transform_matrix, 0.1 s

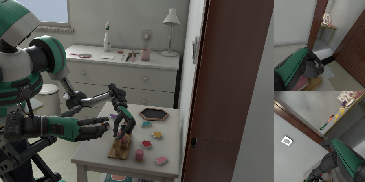R 583 -93 301, 10 99 -8, 99 -10 -5, 96, tips 15 -12 123, 21 106 124, 4 106 125, -13 107 122, -28 104 102. L 556 105 103, 7 -82 -57, -100 -8 -1, 2, tips 15 -33 125, 16 -57 127, 6 -44 74, -10 -40 66, -21 -39 60. Camera 1058 -648 708, -45 79 -41, 86 51 4
right matrix: 0.062 0.993 0.098 0.583 0.070 -0.103 0.992 -0.093 0.996 -0.055 -0.076 0.301; gripper: 0.096; thumb: 0.015 -0.012 0.123; index: 0.021 0.106 0.124; middle: 0.004 0.106 0.125; ring: -0.013 0.107 0.122; little: -0.028 0.104 0.102
left matrix: 0.037 -0.997 0.068 0.556 -0.572 -0.077 -0.817 0.105 0.819 -0.009 -0.573 0.103; gripper: 0.002; thumb: 0.015 -0.033 0.125; index: 0.016 -0.057 0.127; middle: 0.006 -0.044 0.074; ring: -0.010 -0.040 0.066; little: -0.021 -0.039 0.060

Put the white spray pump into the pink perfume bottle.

right matrix: 0.061 0.993 0.099 0.583 0.070 -0.103 0.992 -0.093 0.996 -0.054 -0.076 0.301
left matrix: 0.037 -0.997 0.068 0.556 -0.572 -0.077 -0.817 0.105 0.820 -0.009 -0.573 0.103; gripper: 0.000; thumb: 0.015 -0.038 0.123; index: 0.017 -0.049 0.124; middle: 0.006 -0.044 0.073; ring: -0.010 -0.040 0.065; little: -0.021 -0.039 0.059
